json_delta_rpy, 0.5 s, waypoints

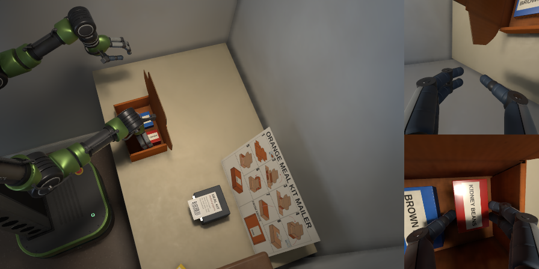R 517 -48 818, 20 -26 -94, -4 -97 26, 57, tips 0 -37 145, 12 38 146, -12 36 147. L 544 233 1033, 72 -4 -70, -70 3 -72, 29, tips 0 24 145, 12 -23 147, -12 -23 147. Base. Camera 406 -577 2106, 24 33 -91, 91 -40 10

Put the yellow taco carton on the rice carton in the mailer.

{"right": {"position": {"x": -0.5, "y": -0.4, "z": 6.9}, "rotation": {"roll": 0.0, "pitch": 0.1, "yaw": 0.0}, "grip": 0.51, "thumb": {"thumb_x": 0.0, "thumb_y": -4.0, "thumb_z": 0.0}, "index": {"index_x": 0.0, "index_y": 2.8, "index_z": 0.0}, "middle": {"middle_x": 0.0, "middle_y": 4.0, "middle_z": 0.0}}, "left": {"position": {"x": 0.1, "y": 0.0, "z": -0.1}, "rotation": {"roll": 0.0, "pitch": 0.1, "yaw": 0.0}, "grip": 0.24, "thumb": {"thumb_x": 0.0, "thumb_y": -0.1, "thumb_z": 0.0}, "index": {"index_x": 0.0, "index_y": 0.1, "index_z": 0.1}, "middle": {"middle_x": 0.0, "middle_y": -0.4, "middle_z": 0.1}}}
